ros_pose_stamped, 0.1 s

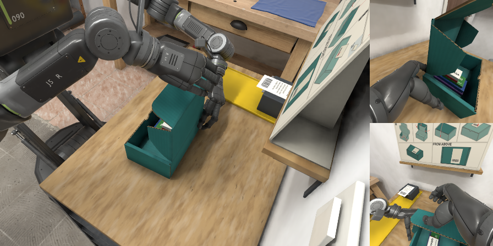R 606 30 256, 3 64 -77, 99 9 11, 50, tips 15 14 124, 21 79 126, 4 79 125, -13 80 122, -27 82 109. L 586 88 50, -33 -59 -74, -85 52 -3, 95, tips 15 9 124, 23 -100 126, 7 -102 126, -10 -40 66, -21 -39 59. Base. Camera 788 -374 611, -28 57 -77, 86 51 7
right_pose: {position: {x: 0.6062, y: 0.0304, z: 0.2560}, orientation: {x: -0.621, y: -0.706, z: -0.265, w: 0.214}}
right_gripper: {position: 0.0499}
right_thumb: {thumb_x: 0.0151, thumb_y: 0.0143, thumb_z: 0.1242}
right_index: {index_x: 0.0211, index_y: 0.0791, index_z: 0.1256}
right_middle: {middle_x: 0.0042, middle_y: 0.0793, middle_z: 0.1252}
right_ring: {ring_x: -0.0128, ring_y: 0.0798, ring_z: 0.1218}
right_little: {little_x: -0.0270, little_y: 0.0822, little_z: 0.1093}
left_pose: {position: {x: 0.5865, y: 0.0882, z: 0.0497}, orientation: {x: 0.452, y: -0.816, z: 0.189, w: 0.307}}
left_gripper: {position: 0.0950}
left_thumb: {thumb_x: 0.0147, thumb_y: 0.0090, thumb_z: 0.1239}
left_index: {index_x: 0.0232, index_y: -0.0998, index_z: 0.1262}
left_middle: {middle_x: 0.0066, middle_y: -0.1022, middle_z: 0.1257}
left_ring: {ring_x: -0.0097, ring_y: -0.0402, ring_z: 0.0658}
left_little: {little_x: -0.0214, little_y: -0.0394, little_z: 0.0594}
base: {forward: 0.0000, left: 0.0000, turn_left: 0.000}

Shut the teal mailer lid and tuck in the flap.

right_pose: {position: {x: 0.5984, y: 0.0301, z: 0.2397}, orientation: {x: -0.625, y: -0.703, z: -0.254, w: 0.225}}
right_gripper: {position: 0.0501}
right_thumb: {thumb_x: 0.0152, thumb_y: 0.0140, thumb_z: 0.1242}
right_index: {index_x: 0.0211, index_y: 0.0793, index_z: 0.1256}
right_ring: {ring_x: -0.0127, ring_y: 0.0800, ring_z: 0.1218}
right_little: {little_x: -0.0270, little_y: 0.0824, little_z: 0.1093}
left_pose: {position: {x: 0.5866, y: 0.0881, z: 0.0499}, orientation: {x: 0.451, y: -0.816, z: 0.190, w: 0.307}}
left_gripper: {position: 0.0953}
left_thumb: {thumb_x: 0.0147, thumb_y: 0.0090, thumb_z: 0.1245}
left_index: {index_x: 0.0236, index_y: -0.1025, index_z: 0.1252}
left_middle: {middle_x: 0.0065, middle_y: -0.1024, middle_z: 0.1257}
left_ring: {ring_x: -0.0098, ring_y: -0.0399, ring_z: 0.0653}
left_little: {little_x: -0.0213, little_y: -0.0395, little_z: 0.0594}
base: {forward: -0.0001, left: -0.0001, turn_left: 0.000}
